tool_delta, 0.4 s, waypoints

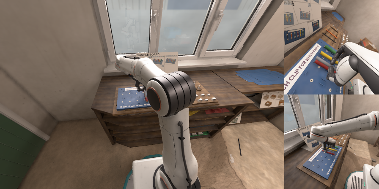R 22 493 587, 3 100 1, 99 -3 12, 0, tips 24 50 155, 26 80 157, 9 64 90, -14 60 80, -31 59 72. Base. Head -7 42. Camera 578, 0 67 74, 100 0 0

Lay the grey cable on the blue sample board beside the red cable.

R492444519503499500500t501506497i501494497m500500500r500500500l501499501 B500500500 E500500
